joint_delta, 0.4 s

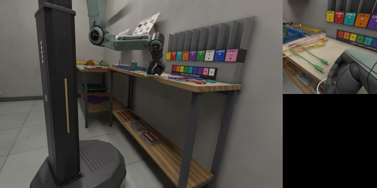R joints 61 0 93 46 -96 -47, 387 -205 855, 0 50 -87, 100 0 0, 0, tips 23 45 129, 25 62 131, 8 54 76, -14 52 67. Torso joints 751. Base. Camera -310 -827 934, 69 69 -23, 72 -69 7

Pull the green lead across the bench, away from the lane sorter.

R500500498500501499510t500490500i498516500m500500509r500496510 B500500500
